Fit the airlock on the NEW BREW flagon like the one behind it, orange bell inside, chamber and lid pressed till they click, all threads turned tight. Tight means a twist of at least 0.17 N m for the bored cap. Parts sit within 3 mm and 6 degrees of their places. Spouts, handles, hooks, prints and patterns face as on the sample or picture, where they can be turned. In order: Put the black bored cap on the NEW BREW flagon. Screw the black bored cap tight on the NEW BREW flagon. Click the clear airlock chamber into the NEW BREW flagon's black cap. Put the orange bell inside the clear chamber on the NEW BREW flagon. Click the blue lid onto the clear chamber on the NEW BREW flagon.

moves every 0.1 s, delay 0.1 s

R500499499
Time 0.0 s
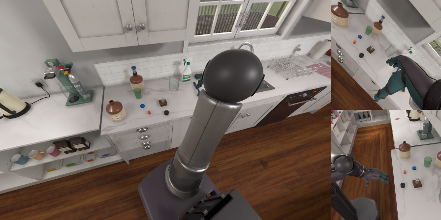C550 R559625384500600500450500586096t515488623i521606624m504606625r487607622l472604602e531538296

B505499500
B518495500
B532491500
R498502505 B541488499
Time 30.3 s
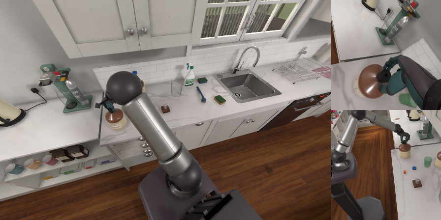C550 R404665386501600501417500556050t515514624i524579625m507579625r490540566l479539559e471560315

Rt500505500m500496500
R501500500500502500500t500504500i500496500m500496500
R502501500500516500500t499504500i500496500m500496500
R502502499500532500500t499500500i500496500m500496500
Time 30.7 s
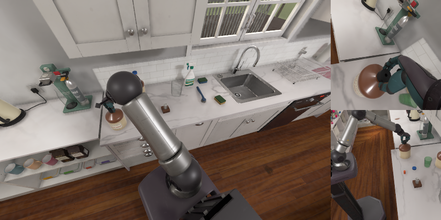C550 R404665386501600501419500558039t516519624i524573625m507574625r490540566l479539559e469561314

R501502499500543500500t500499500i500501500m500496500
R501501499500548500500t501509498i499496499
R502500500501551500500t502526493i498488497m499489496r500500498l500500498
R501497500502554500500t504539486i498480495m499482493r500500497
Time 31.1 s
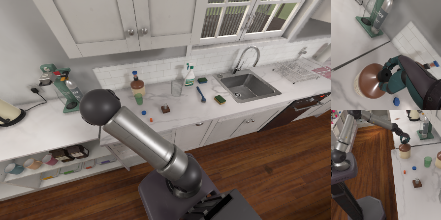C550 R404666386501600499456502590036t515521624i524572625m507571625r490540566l479539559e449571291

R501496500502557500500t504541484i498479494m499481493r500500497l501500497
R500496500502559500500t504541483i497478494m499481493r500500497e462580473
R501496501502560499500r500500497l501501498
R501497501502560499500t506542482r500500497l501501498
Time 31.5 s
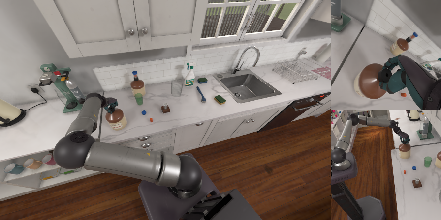C550 R404666386500600499521501598033t513522624i524570625m505570625r490540562l479540556e435596280

R502496500502555499500t505529491i498486496m501487495r500500499l500500499
R503495500501538499500t502507499i500496499m501496499r500500501l500499501
R503494500500520500500t501498500i500501500m500501500
Rt501497500i500503500m499503500
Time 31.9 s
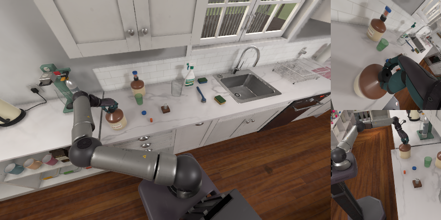C550 R404666386501600501570499571035t512521624i525571625m506571625r490540561l479539555e434607289

R502495500500495500500t501493500i500506500m499506500r500500501l500500501
R502498500500473500500t502492500i500509500m500508500r500500502l500500502
R501499499499451500500t502495500i499505500m501505500e501472463
R502499499499438499500t501499500r500500502l500500502
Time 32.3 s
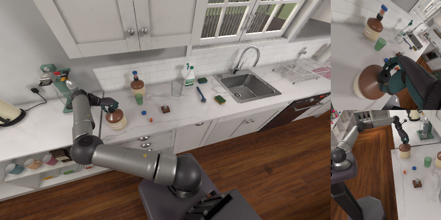C550 R404665386500600500560500580050t514513624i524579625m505578625r490540563l479539557e433602283

R503499499500434499500r500500502l500500502
R504500500501437500500t500501500
R504501499501440500500r500500502
R503500499501444501500
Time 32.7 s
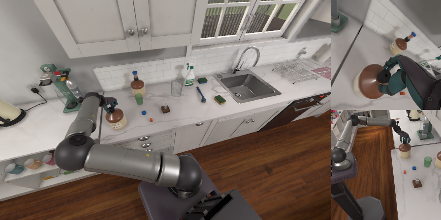C550 R404665387501600499489501599051t515514624i524580625m506579625r490540565l478539559e442579285

R501498498501446501500
R500495499501448501500
R499494499501447501500
R499493500501444502500e562493572
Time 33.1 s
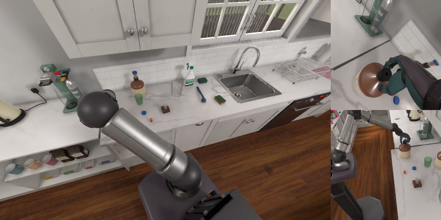C550 R405667386502600499432502574051t515514624i524580625m506579625r490540566l478539559e464562309

R499493500500440502500e551509566
R500494501500435502500e537524560
R501496501499432502500e522538555
R502497501499430502500e507551549
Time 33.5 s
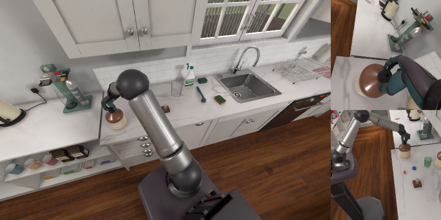C550 R403665385502600501401502511051t515514624i524580625m506579625r490540566l478539559e478568329

R503498501499440501500t500505500i500495500m500495500
R504500501499462501500
Rt500505500i500495500m500495500
Rt500504500i500495500m501495500
